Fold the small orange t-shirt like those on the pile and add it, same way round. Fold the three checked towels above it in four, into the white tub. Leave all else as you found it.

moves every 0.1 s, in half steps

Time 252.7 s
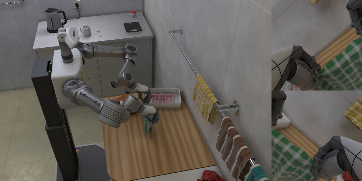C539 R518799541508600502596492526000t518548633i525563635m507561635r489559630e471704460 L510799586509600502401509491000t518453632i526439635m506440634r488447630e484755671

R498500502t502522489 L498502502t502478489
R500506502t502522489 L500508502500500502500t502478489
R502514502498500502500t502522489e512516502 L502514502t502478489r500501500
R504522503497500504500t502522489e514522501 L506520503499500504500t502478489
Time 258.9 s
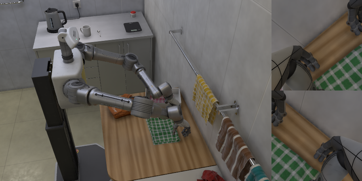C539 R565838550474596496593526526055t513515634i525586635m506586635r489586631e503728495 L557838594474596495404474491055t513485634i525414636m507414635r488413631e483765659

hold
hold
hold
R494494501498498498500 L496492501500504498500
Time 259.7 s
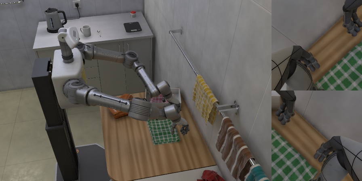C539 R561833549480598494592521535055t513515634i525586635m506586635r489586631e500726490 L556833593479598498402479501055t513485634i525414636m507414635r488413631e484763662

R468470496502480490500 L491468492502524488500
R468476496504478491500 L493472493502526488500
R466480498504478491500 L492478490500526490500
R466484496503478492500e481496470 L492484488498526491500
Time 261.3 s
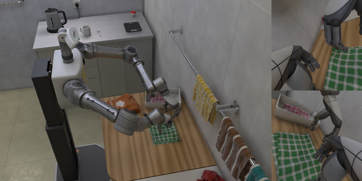C539 R538825550500600500561499579055t513515634i525586635m506586635r489586631e485725468 L554825583500600500422500563055t513485634i525414636m507414635r488413631e484758670

hold
hold
hold
R495498503
hold
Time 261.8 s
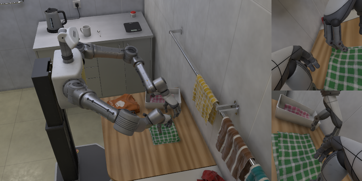C539 R538825550500600500561499579055t513515634i525586635m506586635r489586631e485725467 L554825582500600501423500563055t513485634i525414636m507414635r488413631e484758670

R492498509500496500500 L498498498500504500500
R487500516500492500500 L501498492500508500500
R479500525500488500500 L503498486498514500500
R474500532500484500500 L503500482498518500500
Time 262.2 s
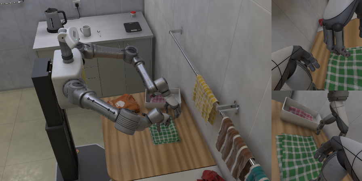C539 R536825553500600501557499582055t513515634i525586635m506586635r489586631e486725469 L554825581500600500426500568055t513485634i525414636m507414635r488413631e484757669

R471502537498480500500 L504502478500522500500
R468506539498478500500 L504506476500524500500
R469510537500478500500 L506508477500526500500
R471510535500476500500 L506510479500528500500
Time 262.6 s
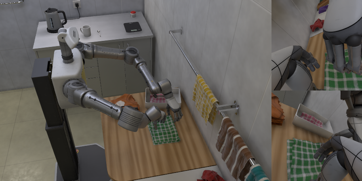C539 R529827561500600500542500591055t513515634i525586635m506586635r489586631e489725473 L556827575500600500441500581055t513485634i525414636m507414635r488413631e486755662

R474512532500476500500 L505512485500526500500
R479514527500476500500 L503512486500526500500
R482516521500476500500 L500514488500526500500
R485518518500478500500 L499516492500526500500
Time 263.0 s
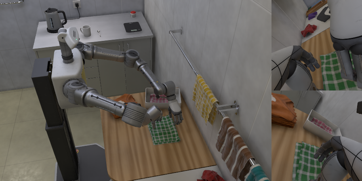C539 R526831566501600500525500597055t513515634i525586635m506586635r489586631e494724479 L558831572499600500458500591055t513485634i525414636m507414635r488413631e487756654

R488518512500478500500 L499518494498526500500
R492520509500480502500 L498520498500524500500
R495526505500486502500 L496526501500514500500
R497534504 L496532501
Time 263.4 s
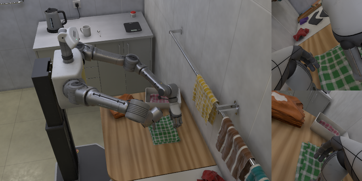C539 R525836567500600500513500599055t513515634i525586635m506586635r489586631e497724485 L558836571499600500471500596055t513485634i525414636m507414635r488413631e486761647

R496538501 L496536501
R498534500 L496534501
R498528500 L496528501
R498520502 L495520503e494508475
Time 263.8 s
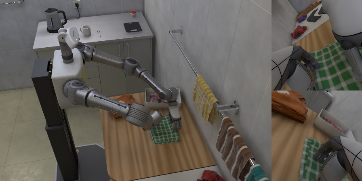C539 R525843567500600500514500599055t513515634i525586635m506586635r489586631e498731485 L558844571499600500470500596055t513485634i525414636m507414635r488413631e484765643

R497510504 L495508503
hold
hold
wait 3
R498498500
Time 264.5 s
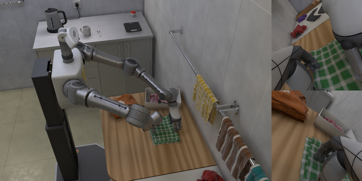C539 R525844567500600500514500599055t513515634i525586635m506586635r489586631e498733485 L558844571499600500470500596055t513485634i525414636m507414635r488413631e484765642

L493494503
hold
hold
hold
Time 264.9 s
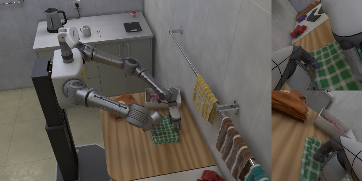C539 R525844567500600500514500599055t513515634i525586635m506586635r489586631e498733485 L558844571499600500470500596055t513485634i525414636m507414635r488413631e484765643

R498500502 L496498501
R498502502 L496502501
R498504502 L496504501
R498506502 L496504501
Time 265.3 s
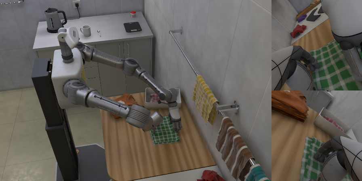C539 R525845567500600500514500599055t513515634i525586635m506586635r489586631e498733485 L558845571499600500470500596055t513485634i525414636m507414635r488413631e484766642

R498506502 L495504503
R496504501 L495504503
R496504501 L495504503
R498504502 L496502501
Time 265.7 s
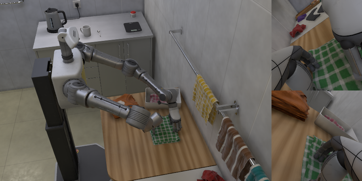C539 R525847567500600500514500599055t513515634i525586635m506586635r489586631e498735485 L558847571499600500470500596055t513485634i525414636m506414635r488413631e483767641

R498506502 L496502501
R498508502t500501500
R498508500 L495502503
L495504503
Rt500502501
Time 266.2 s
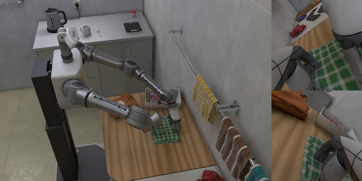C539 R525847567500600500514500599055t513514634i525586635m506586635r489586631e498735485 L558847571500600499470501596055t513485634i525414636m506414635r488413631e483767640

Rm500501501 Li501499499
Lt500499501i501499500
Rt500502500i500501501
Rm500502501
Rt501504499i500497500m500497500r500496500 Lt501497500i500503500m500503500r500503500
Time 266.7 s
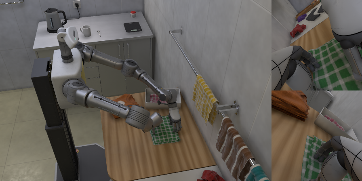C539 R525847567500600500514500599054t513515634i525586636m506586635r489586631e498735485 L558847571500600500470500596055t513484634i525414635m507414635r488413631e483767640

R498508500t501506500i500495500m500495500r500495500 Lt501495500i500505500m500505500r500505500
Rt501505500r500495500
Rt501505500i500495500m500495500r500495500 Lt501495500i500505500m500505500r500505500
R498506500t501505500i500494500m500495500r500495500 L496502501t501495500i500505500m500505500r500505500
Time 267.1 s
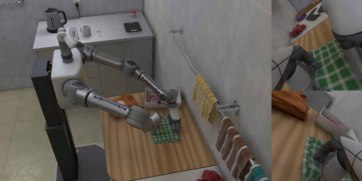C539 R525847568500600500514500599048t513517634i525582636m506581635r489581631e498735485 L558847571499600500470500595048t513482634i525418635m507418635r488418631e483767640

Rm500495500r500495500 Li500505500m500505500r500505500
Rt501505500i500494500m500495500r500495500 Lt501495500i500505500m500505500r500505500
Rt501505500i500494500m500495500r500495500 L495504503t501495500i500505500m500505500r500505500
Rt501505500i500494500m500495500r500495500 Lt501494500i500505500m500505500r500505500
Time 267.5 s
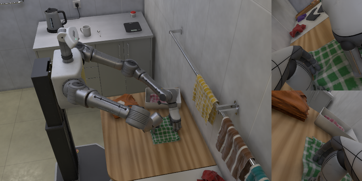C539 R525846568500600500514500599039t514521634i525577636m506575635r489574631e498735485 L558847571499600500470500595039t514479635i525423635m507424635r488425631e483767640

R498508498t501506500i500494500m500495500r500495500 Lt501494500i500505500m500505500r500505500
Rt501506500i500493500m500495500r500495500 Lt501493500i500505500m500505500r500505500
Rt501506500i500493500m500495500r500495500 Lt501493500i500505500m500505500r500505500
Rt501506500i500493500m500495500r500495500 L496504501t501493499i500506500m500505500r500505500
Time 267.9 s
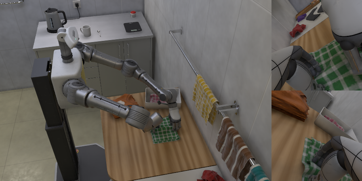C539 R525846568500600500514500599030t514524635i525572636m506570635r489568632e498735485 L558847571499600500470500595030t514475635i525428636m507430635r488431631e483767639

Rt501507500i500492499m500495500r500494500 Lt501492499i500506500m500505500r500505500
R496506499t501507500i500492499m500495500r500494500 Li500506500m500505500r500505500
Rt501507500i500493500m500495500r500494500 Lt501495500i500506500m500505500r500505500
Rt501508500i500494500m500495500r500494500 L495502505t501496500i500506500m500505500r500505500
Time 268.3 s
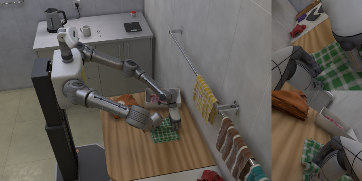C539 R525846567500600500514500599016t515530635i525562636m506563636r489561632e498735485 L558847571499600500470500595016t516468634i525435636m507436635r488438631e483767639

Rt501508500i500494500m500495500r500494500 Lt501495500i499507500m500505500r500505500
Rt501508499i500493499m500495499r500494499 L495504505t501495500i499507499m500505500r500505500
R498506500t501504499i500493499m500495500r500494499 Lt501495500i500507499m500505500r500505500
Ri500494499m500495500 Lt501494500i500507499m500505500r500505500
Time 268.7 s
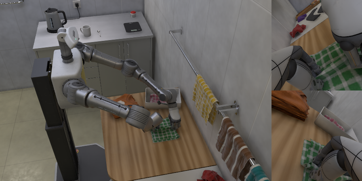C539 R525846567500600500514500599005t516535635i525556636m506558635r489555632e498735485 L558847571499600499470500595007t516464635i525442636m507441635r488443631e483767640

Rm500495500 Lt500498500m500505500r500505500
Rt501504499i500499499m500500499 Lt501496499m500501499
Rt502517495i498493497m500497498 Lt502483495i498509497m499505498
Rt503529489i496486494m500493496 Lt504470489i496515494m499509496
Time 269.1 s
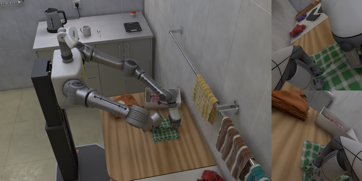C539 R525846567500600500514500599002t516535635i525551635m506555635r489553632e498735486 L558846571499600500470500595004t516463635i526445636m507443636r488449631e483767640

R498506500t505538483i495483491m499490495 Lt505462483i495520490m499512494
Rt505537484 Lt505464483
R496506499t504536484 L497504504t505464483
Rt504535484 Lt504465483i496521490
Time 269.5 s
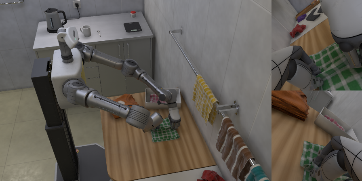C539 R525847567500600500513500599000t517538634i525553635m505554635r489553632e498735486 L557846571499600500470500595000t517460634i524444636m507444635r488449631e483767640

Rt504534484 Lt504465483
R496508499t504534484 Lt504465483
Rt504534484 Lt504465484
R496506499t504534484 Lt504465484
Rt504534484 Lt504465484
R498506500500502500500t504534484 Lt504465483
Rt504534484 Lt504465483
Rt504534484 Lt504465483
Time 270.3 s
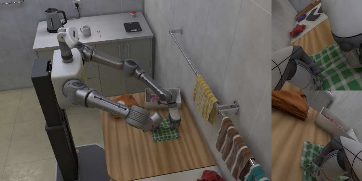C539 R525847567500600500514500599000t517538634i525553635m505554635r489553632e498735485 L558846571499600500470500595000t517460634i526444636m507444635r488449631e483767640

Rt504534485 L497504504t504465484
Rt504534485 Lt504465484
Rt504534484 Lt504465483
Rt504534484 Lt504465483
Rt504534484 Lt504465483
Rt504534485 Lt504465484
Rt504534485 Lt504465484
Rt504534484 Lt504465483
Rt504534484 Lt504465483
Rt504534484 Lt504465483
Rt504534485 Lt504465484
Rt504534485 Lt504465484
Rt504534484 Lt504465483
Rt504534484 Lt504465483
Rt504534484 Lt504465483
Rt504534485 Lt504465484
R496502499t504534485 L497502504t504465484
R496498499t504534484 L497496504t504465483
R496490501t504534485 L497488504500502498500t504465483
R496480501t504534484m501491495 L497480506t504465483
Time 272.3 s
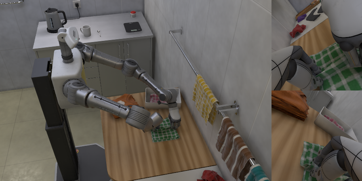C539 R525846567500600500514500599000t517539634i525553635m505554635r489553632e498735485 L558846571499600500471500596000t517460634i526444636m507444635r488449631e483767641

R494470501t504534484 L497470506t504465483
R494464501t504534484 L497462506t504466484
R494464501t504534484 L497460504t504466484
R494464499t504534484 L499460506t504466484
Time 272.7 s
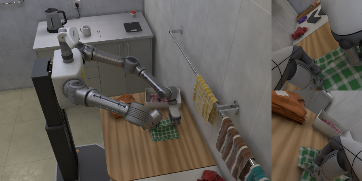C539 R525839567500600500514500599000t517539634i525553635m506554635r489553632e498728484 L558840571500600500471500596000t517460634i526444636m507444635r488449631e485763645

R496464499t504534484 L499460506t504466484
R494462501t504534484 L499460506t504466484
R493462503t504534484 L499458506500502498500t504466484
R493460503t504534484 L499456506t504466484
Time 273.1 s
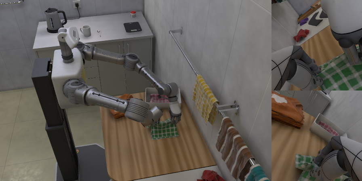C539 R524832567500600500514500599000t517539634i525553635m506554635r489554632e497721484 L558832571500600500472500596000t517459634i526444636m507444635r488449631e486759649

R495458505500502500500t504534485i494480491 L500454510t504466484e509472508
R495456507t504534485r500494497 L500452510t504466484
R492458509t504534484 L498454512t504466484
R492460511500502502500t504536484m499489495 L498456512500502500500t504466484
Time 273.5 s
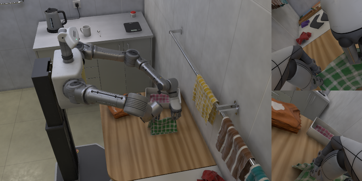C539 R524823568501600500514499599000t517538634i526552635m506554635r488552631e496713485 L557823572500600500472500596000t517459634i526444636m507444635r488449631e487753653

R492466513t504536484 L497464514t504466484
R494472513t504536484 L499470514t504466484
R493480515498502500500t505536484 L499476516t504466484
R490486521500504500500t505536484 L496482520500504500500t504466484
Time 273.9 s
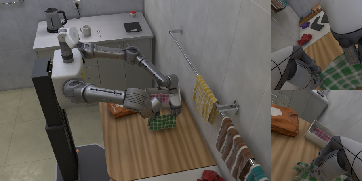C539 R524818571500600500515500599000t516538635i526552635m503553635r488551631e495707487 L557818574500600500473500596000t517459634i526444636m507444635r488449631e488750656

R489490526500506500500t505536484 L496488524t504466484
R488494530500506500500t505536483 L495492530500504498500t504466484
R490494535500506500500t505536483 L496492534500504498500t504466484
R489496537t505536483 L496494534500504500500t504466484
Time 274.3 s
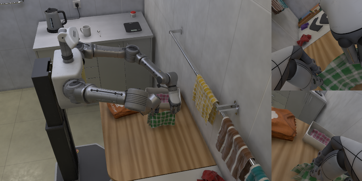C539 R523816577500600500519500598000t517538635i526552635m503553635r488551631e497709489 L556816579501600500476500597000t517459634i526444636m507444635r488449631e487750661

R488498530500504500500t505536483 L495494528500504500500t504466484
R489498524t505536483 L496496522t504466484
R491498515t505536483 L497496516500502500500t504466484e500496502
Rt505536483 Lt504466484
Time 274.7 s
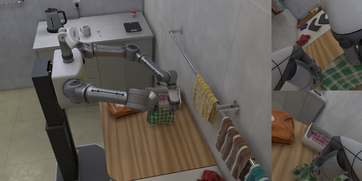C539 R522816582500600500520500598000t517538635i526552635m503553635r488551631e498711491 L555816583500600500478500598000t517459634i526444636m507444635r488449631e487750665

Rt505536483 Lt504466484
Rt505536483 Lt504466484
Rt505536483 Lt504466484
Rt505536483 Lt504466484
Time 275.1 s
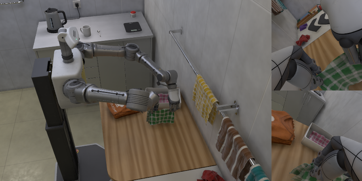C539 R522816582500600500520500598000t517538635i526552635m503553635r488551631e498711490 L555816584500600500478500598000t517459634i526444636m507444635r488449631e487749665

Rt505536483 Lt504466484
Rt505536483 Lt504466484
Rt505536483 Lt504466484
Rt505536483 Lt504466484
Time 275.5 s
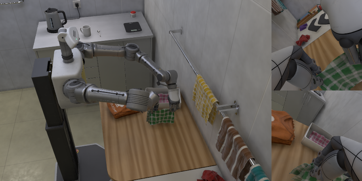C539 R522816582500600500520500598000t517538635i526552635m503553635r488551631e498711490 L555816584500600500478500598000t517459634i526444636m507444635r488449631e487749665

Rt505536483 Lt504466484
Rt505536483 Lt504466484
Rt505536483 Lt504466484
Rt505536483 Lt504466484
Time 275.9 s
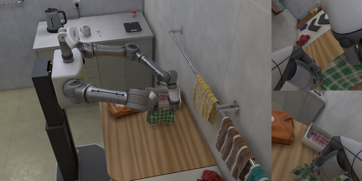C539 R522816582500600500520500598000t517538635i526552635m503553635r488551631e498711490 L555816584500600500478500598000t517459634i526444636m507444635r488449631e487749665

Rt505536483 Lt504466484
Rt505536483 Lt504466484
Rt505536483 Lt504466484
Rt505536483 Lt504466484
R495500503t505536483 Lt504466484
